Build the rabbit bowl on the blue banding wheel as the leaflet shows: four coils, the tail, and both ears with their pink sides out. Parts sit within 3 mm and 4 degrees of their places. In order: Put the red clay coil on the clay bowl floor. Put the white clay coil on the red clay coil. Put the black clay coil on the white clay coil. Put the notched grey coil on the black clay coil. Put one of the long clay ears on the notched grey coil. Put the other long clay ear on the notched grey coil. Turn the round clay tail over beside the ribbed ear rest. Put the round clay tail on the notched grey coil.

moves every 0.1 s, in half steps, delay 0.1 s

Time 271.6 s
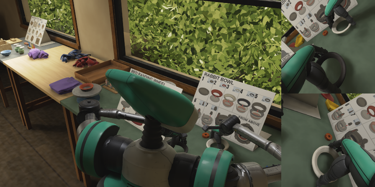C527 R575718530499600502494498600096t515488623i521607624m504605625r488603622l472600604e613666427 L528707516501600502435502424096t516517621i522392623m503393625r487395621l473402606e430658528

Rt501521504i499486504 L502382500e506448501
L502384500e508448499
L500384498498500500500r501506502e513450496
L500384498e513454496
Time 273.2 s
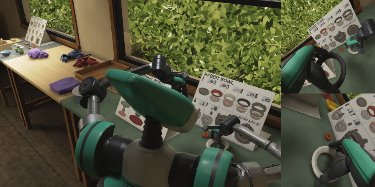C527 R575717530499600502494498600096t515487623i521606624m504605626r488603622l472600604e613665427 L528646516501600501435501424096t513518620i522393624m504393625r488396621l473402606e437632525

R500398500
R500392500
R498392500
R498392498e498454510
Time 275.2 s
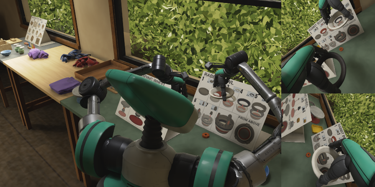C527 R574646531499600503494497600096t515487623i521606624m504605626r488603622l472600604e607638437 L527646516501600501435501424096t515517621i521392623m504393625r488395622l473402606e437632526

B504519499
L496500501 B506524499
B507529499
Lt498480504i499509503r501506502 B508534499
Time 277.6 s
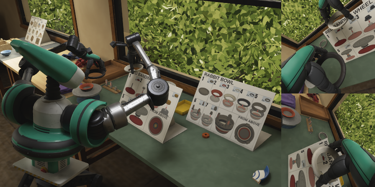C527 R474646621500600502497498600096t515487623i521606624m504605626r488603622l472600604e507638524 L426646608501600501432501426096t515517621i521392623m504392624r487395622l473402606e339632618

B519578497
B518577498
B518575498
Lt497480503 B517573498
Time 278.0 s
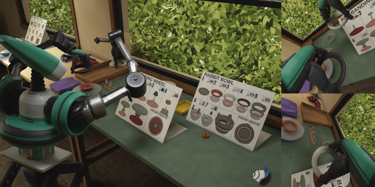C527 R452646643500600502498498600096t515487623i521606624m504605626r488603622l472600604e483638545 L404646630501600501432501427096t515517621i521392623m504392624r487395622l473402606e317632640

B517571497
B516569497
B516566497
Lr501508502 B515563498
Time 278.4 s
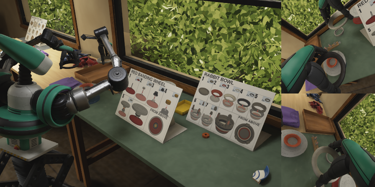C527 R431646662500600502499498600096t515487623i521606624m504605626r488603622l472600604e462638564 L384646650501600501431501427096t515515621i521391623m504392624r487394621l473402606e296632661

B514560498
B513557498
B513553498
B512549499
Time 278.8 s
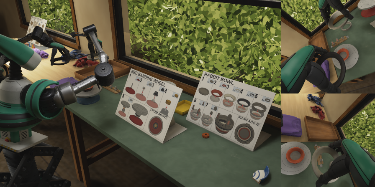C527 R414646678500600502499498600096t515487623i521606624m504605626r488603622l472600604e444638581 L366646666501600501431501428096t515515621i521391623m504392624r487394622l473402606e279632678

B510544499
B509540499
B508535498
B507531499
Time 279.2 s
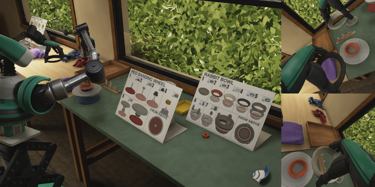C527 R402646690500600502499498600096t515487623i521606624m504605626r488603622l472600604e431638593 L354646679501600501431501428096t515515621i521391623m504392624r487394622l473402606e266632692

B506526499
B505522500
Rt498523505i500488504r500498500 B504516499
B503511500
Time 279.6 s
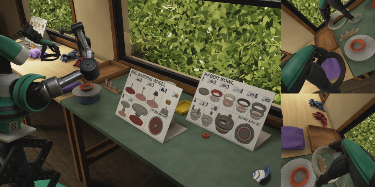C527 R395646698500600502500498600096t515487623i521606624m504605626r488603622l472600604e423638601 L347646686501600501430501428096t515515621i521391623m504392624r487394622l473402606e258632700

B502506500
L503498496
Rt501522505r500496501
hold
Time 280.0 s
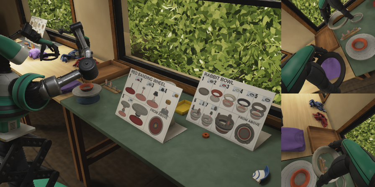C527 R393646699500600502500498600096t513488623i522606624m504605625r487603622l472600604e420638603 L345646687501600501430501428096t515515621i521391623m504392624r487394622l473402606e256632702

hold
hold
R499542482500498500500
R502586464500494500500
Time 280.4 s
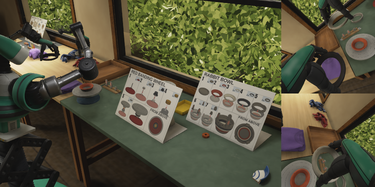C527 R393646699500600502500498600096t515488623i522606624m504605625r487603622l472600604e420638603 L345646687501600501430501428096t515515621i521391623m504392624r487394622l473402606e256632702

R504614454500494500500
R504612456500494500500
R500614464500494500500 Lt496482504
R501616472500492500500
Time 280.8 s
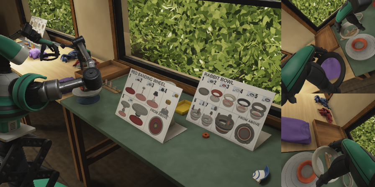C527 R394668690500600503496497600096t515488623i522606624m504605625r487603622l472600604e426648592 L346646687501600501430501428096t515515621i521391623m504392624r487394622l473402606e256632702

R499618480500492500500i498488504r501496501
R500612486498494500500 Lt499480504r501506502
R499572494e503518480
R500528498500498500500
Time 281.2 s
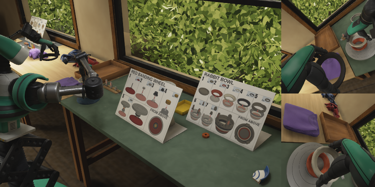C527 R394691686500600502491498600096t515488623i521606624m504605625r487603622l472600604e428657584 L345646687501600501430501428096t513516621i521392623m504392624r487395622l473402606e256632702

R500500500
hold
hold
R497518504498500514500
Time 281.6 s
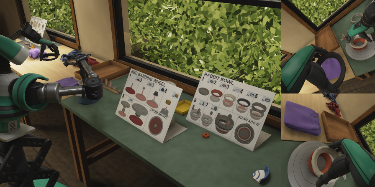C527 R394693686500600503490497600096t515487623i521606624m504605626r487603622l472600604e428657583 L345646687501600501430501428096t514516621i521392623m504392624r487394622l473402606e256632702

R493536507498500524500 Lt500480504
R493540507499500520500
R497526504t500517504i499491502m501496500r501498500
R498512500t500506502i500497501m500499500r500499500
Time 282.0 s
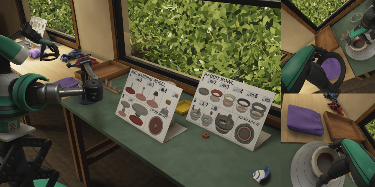C527 R393699688488599501491498600096t515487623i521606624m504605626r487603622l472600604e428660582 L345646687501600501430501428096t515516621i521391623m504392624r487394622l473402606e256633702

Rt500499500i500501500m500501500r500501500l500501500
Ri500502500m500502500r500502500l500502499
Rt500499500i500503499m500502499r500502500l500502498
Rt500499500i500503499m500503499r500503500l500504498
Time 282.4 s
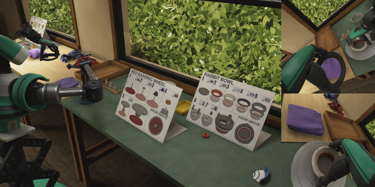C527 R392700688488599501491498600096t514485622i521607624m504606625r488604622l472601604e428661582 L345646687501600501430501428096t515516621i521391623m504392624r487395622l473402606e256633702

Rt500495497i500505497m500506497r500507497l500506496
Rt501491495i500511494m500510494r500510495l500511492
Ri500509494m500507495r500509495
Rt500497497i500508495
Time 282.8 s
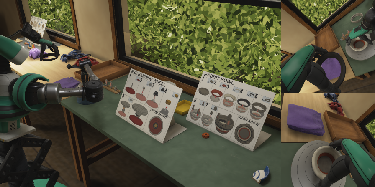C527 R392700687488599501491498600096t515479619i521613621m504615621r487613618l473607601e428661582 L345646687501600501430501428096t515516621i521391623m504392624r487395622l473402606e256633702

Ri500504497l499504497
Rt500501500i500504497r500501499
Ri500504497l499504497
Ri500504497
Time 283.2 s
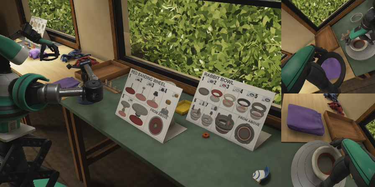C527 R392700687488599501491498600096t515478617i521615620m504616619r487617616l473609599e428661582 L345646687501600501430501428096t515516621i521391623m504392624r487395622l473402606e256633702

hold
Rl499503498
hold
hold
R500476500 L532526505500502500500
